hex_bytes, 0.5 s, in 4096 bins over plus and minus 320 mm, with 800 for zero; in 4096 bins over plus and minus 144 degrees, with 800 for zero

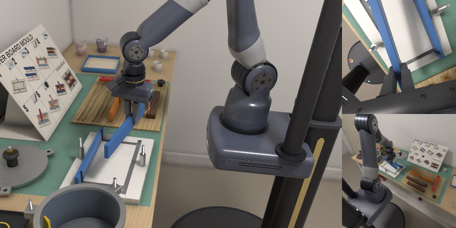R -75 554 911, -1 100 0, -95 -1 31, 11. Base. Camera 1501, 4 50 86, 100 -8 0

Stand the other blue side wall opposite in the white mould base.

85C7899AE8057FF761FED800800800
